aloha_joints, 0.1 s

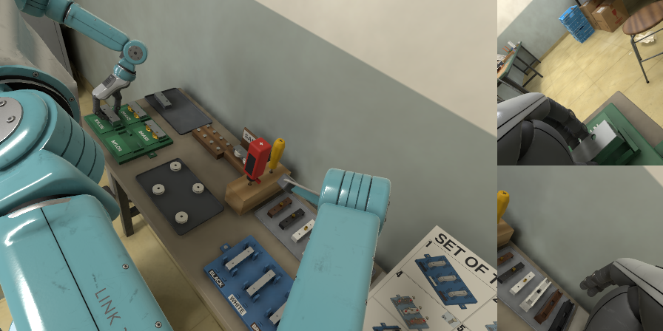R joints 118 101 -114 124 69 -57 29, 405 -441 264, 0 0 -100, 100 0 0, 96, tips 15 -12 123, 21 106 124, 4 106 125. L joints 64 53 -91 90 94 -93 -141, 327 329 46, 0 0 -100, 100 3 0, 18, tips 15 -29 124, 24 -61 125, 6 -63 125. Torso joints 338. Base. Camera 42 -502 706, 56 44 -71, 73 -66 17
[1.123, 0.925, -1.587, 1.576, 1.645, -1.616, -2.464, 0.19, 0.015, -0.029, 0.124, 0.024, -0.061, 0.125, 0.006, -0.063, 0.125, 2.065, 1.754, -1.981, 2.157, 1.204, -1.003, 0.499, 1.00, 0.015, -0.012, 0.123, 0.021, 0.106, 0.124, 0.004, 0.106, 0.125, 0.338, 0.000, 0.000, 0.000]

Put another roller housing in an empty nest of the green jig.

[1.103, 0.934, -1.582, 1.575, 1.627, -1.572, -2.511, 0.04, 0.017, -0.048, 0.118, 0.023, -0.054, 0.122, 0.005, -0.052, 0.121, 2.065, 1.754, -1.981, 2.156, 1.204, -1.003, 0.499, 1.00, 0.015, -0.012, 0.123, 0.021, 0.106, 0.124, 0.004, 0.106, 0.125, 0.338, 0.000, 0.000, 0.000]
